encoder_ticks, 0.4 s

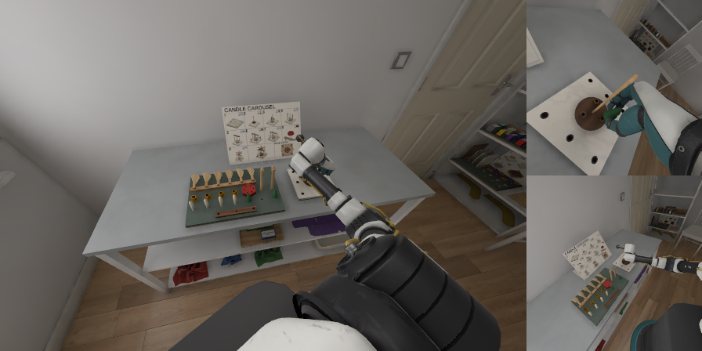R joints 9 45 88 8 -96 97, 390 -604 95, 9 -1 -100, -18 -98 -1, 17, tips 15 31 125, 24 62 125, 6 64 126, -10 43 56, -22 42 50. Torso joints 361. Base. Head -36 45. Camera 71 -54 683, 56 -41 -72, -59 -81 1
2151,2560,3051,2136,956,3149,17,15,31,125,24,62,125,6,64,126,-10,43,56,-22,42,50,361,0,0,2048,1640,2556

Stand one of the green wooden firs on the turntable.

2153,2546,3033,2118,976,3145,2,16,40,121,23,58,124,6,58,123,-10,42,56,-21,41,51,361,0,0,2048,1640,2555
